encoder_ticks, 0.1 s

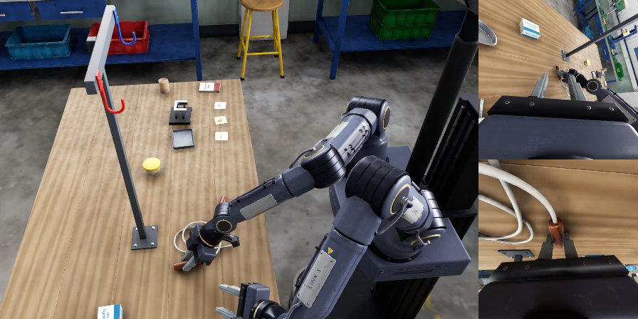R joints -52 97 -57 66 75 21 157, 648 85 817, 56 10 -82, -17 98 0, 20. L joints 7 35 -40 97 -102 -68 95, 542 332 1040, 62 -61 -50, -21 -74 64, 41. Torso joints 580. Base. Camera 543 823 1953, -6 -72 -69, -100 8 0
1454,3153,1399,2798,2896,2285,3832,20,2127,2443,1597,3148,888,1278,3125,41,580,0,0,2048

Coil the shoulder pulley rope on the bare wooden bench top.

1451,3152,1396,2804,2895,2285,3839,0,2127,2443,1597,3148,888,1278,3125,41,580,0,0,2048
